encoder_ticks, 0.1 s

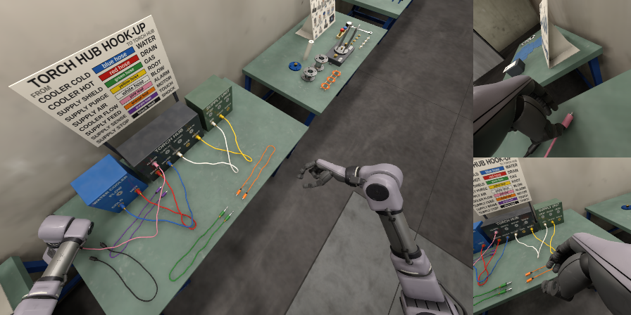R joints -1 42 123 77 -74 28, 420 -242 278, -28 63 -72, 95 27 -14, 23, tips 15 28 124, 22 66 125, 5 66 125, -11 40 66, -27 38 59. L joints -15 47 74 22 -90 142, 191 694 51, 3 7 -100, 84 -55 -2, 23, tips 15 -28 124, 22 -66 126, 5 -66 125, -11 -40 66, -27 -38 59. Torso joints 631. Base. Head 0 64. Camera 222 0 873, 44 0 -90, 0 -100 0
2041,2531,3446,2921,1208,2364,23,15,28,124,22,66,125,5,66,125,-11,40,66,-27,38,59,1874,2578,2892,2303,1019,3665,23,15,-28,124,22,-66,126,5,-66,125,-11,-40,66,-27,-38,59,631,0,0,2048,2048,2775

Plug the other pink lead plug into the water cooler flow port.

2041,2531,3446,2921,1208,2364,23,15,28,124,23,66,125,5,66,126,-12,40,66,-27,38,59,1912,2551,2835,2269,1041,3638,23,15,-28,124,23,-66,126,5,-66,125,-11,-40,65,-27,-38,59,631,0,0,2048,2049,2775
